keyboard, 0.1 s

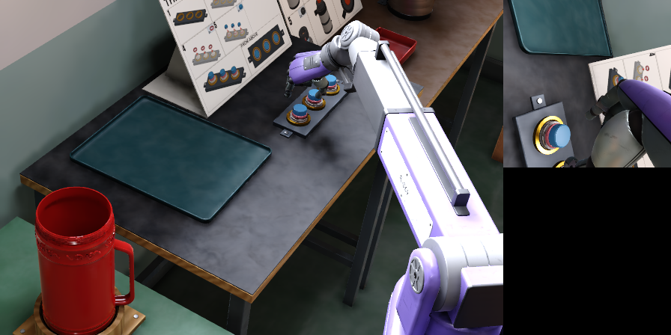R 229 1108 1603, 10 91 41, -99 9 4, 32, tips 15 12 122, 15 83 123, 6 36 86, -9 31 75, -18 32 66. Base. Camera 1200, 6 64 76, 100 -10 0

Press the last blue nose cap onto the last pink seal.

> d3 r11 s11 x1
